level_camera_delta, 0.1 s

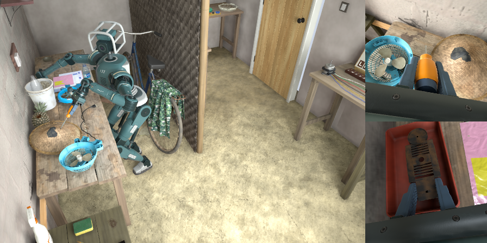R -1305 1316 2258, -33 73 60, 87 0 49, 33. L -717 1033 1424, -53 70 -48, -57 13 81, 30. Base. Camera 1349, -1 62 79, 100 1 0

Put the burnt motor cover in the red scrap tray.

R500503500500500500496 L500500500500500500470 B500500500
